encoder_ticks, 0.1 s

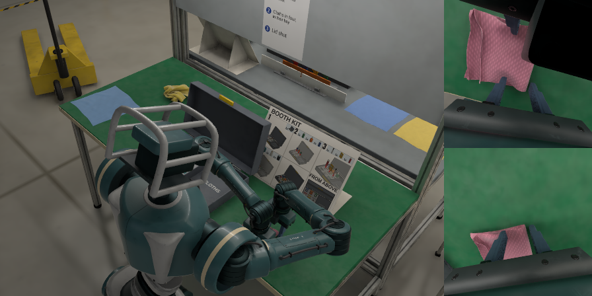R joints 83 29 -106 93 -92 69 65, 447 -95 824, -6 7 -100, -1 -100 -7, 47. L joints 79 -5 -105 90 -106 81 -81, 349 -94 821, 9 7 -99, 1 -100 -7, 47. Torso joints 392. Base. Camera -441 -643 2094, 56 52 -65, 68 -73 1
2996,2377,844,3111,998,2834,2792,47,2946,1992,854,3073,842,2968,1126,47,392,0,0,2048

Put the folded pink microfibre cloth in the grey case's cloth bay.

2991,2375,841,3110,992,2829,2793,47,2942,1990,850,3068,837,2963,1126,47,392,0,0,2048
